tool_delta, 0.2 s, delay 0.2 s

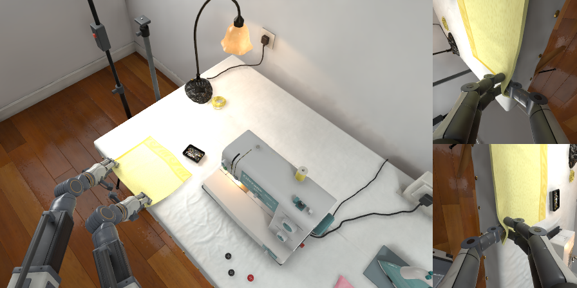R -239 1042 444, 32 77 56, 56 -63 54, 0, tips 0 -6 146, 12 5 148, -12 5 147. L -386 1042 594, 26 64 72, -49 73 -47, 0, tips 0 5 147, 12 -7 148, -12 -6 148. Camera 1072, 2 83 56, 100 -2 0

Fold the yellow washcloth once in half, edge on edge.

R507526461t500530481i500475486m500478488 L488466469491500504500t500470480i500525487m500524487
